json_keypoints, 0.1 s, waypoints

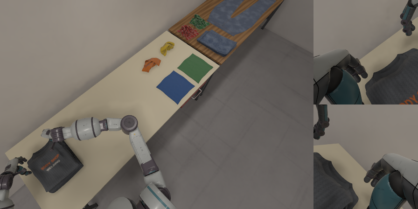R 930 48 967, 12 8 -99, 91 38 14, 77, tips 21 9 154, 30 107 155, 5 107 154. L 882 284 987, -2 0 -100, -100 9 2, 76, tips 21 -10 153, 30 -106 155, 5 -106 155. Base. Camera 190 -249 2178, 28 -33 -90, -73 -68 2
{"right": {"points": [915.8, 38.1, 1085.5, 885.3, 29.5, 960.0, 974.1, 66.6, 973.5], "thumb": [21.3, 9.3, 153.7], "index": [29.9, 106.7, 154.9], "middle": [5.4, 107.0, 154.5]}, "left": {"points": [884.9, 283.2, 1107.0, 834.7, 288.1, 988.0, 930.3, 279.4, 986.0], "thumb": [21.2, -9.6, 153.0], "index": [30.2, -106.1, 155.0], "middle": [5.5, -106.2, 154.5]}, "base": [0.0, 0.0, 0.000]}

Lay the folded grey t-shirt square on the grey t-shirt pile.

{"right": {"points": [914.6, 72.7, 1081.7, 873.8, 63.9, 957.8, 973.9, 89.4, 966.5], "thumb": [21.3, 6.6, 153.7], "index": [30.0, 110.1, 154.9], "middle": [5.4, 109.6, 154.5]}, "left": {"points": [904.9, 283.0, 1081.7, 855.8, 287.9, 960.5, 959.7, 278.4, 962.9], "thumb": [21.2, -5.4, 153.0], "index": [30.2, -110.6, 155.0], "middle": [5.5, -110.7, 154.5]}, "base": [0.2, 0.3, 0.000]}
